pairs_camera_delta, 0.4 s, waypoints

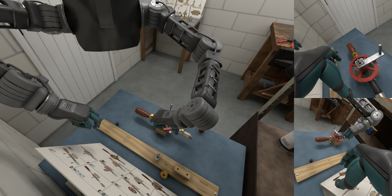R -221 97 482, -1 68 73, 100 -3 4, 42, tips 15 18 124, 23 76 125, 6 76 125, -10 40 66. L 72 123 564, 2 65 76, 87 37 -33, 71, tips 15 12 123, 15 -106 124, 6 -43 75, -10 -40 66. Base. Camera 614, 1 -68 -73

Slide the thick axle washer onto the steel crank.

R: position x=+0 y=+0 z=+0 grip=+1 thumb thumb_x=+0 thumb_y=+0 thumb_z=+0 index index_x=+0 index_y=+0 index_z=+0 ring ring_x=+0 ring_y=+1 ring_z=+0 | L: position x=-3 y=+16 z=-2 rotation rx=-0.3 ry=-3.5 rz=-3.3 grip=-13 thumb thumb_x=+0 thumb_y=-12 thumb_z=+1 index index_x=+0 index_y=+10 index_z=+1 middle middle_x=+0 middle_y=+0 middle_z=-1 ring ring_x=+0 ring_y=+0 ring_z=+0
